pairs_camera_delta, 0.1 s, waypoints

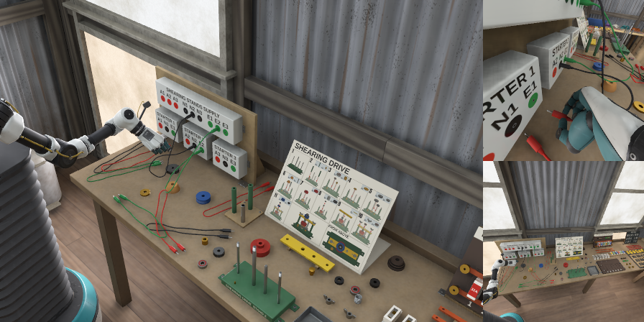R -324 -51 2160, 33 49 80, 73 40 -55, 1, tips 18 36 105, 18 58 107, 6 45 63, -10 43 56, -22 42 51. Base. Camera 1271, 0 -81 -59

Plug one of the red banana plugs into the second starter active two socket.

position x=+25 y=+4 z=-74 rotation rx=-5.4 ry=+4.5 rz=-4.5 grip=-1 thumb thumb_x=+1 thumb_y=+8 thumb_z=-4 index index_x=+2 index_y=-8 index_z=-5 middle middle_x=+0 middle_y=+0 middle_z=+0 ring ring_x=+0 ring_y=+0 ring_z=+1 little little_x=+1 little_y=-1 little_z=+0 | base forward=+0 left=+0 turn_left=+0.0
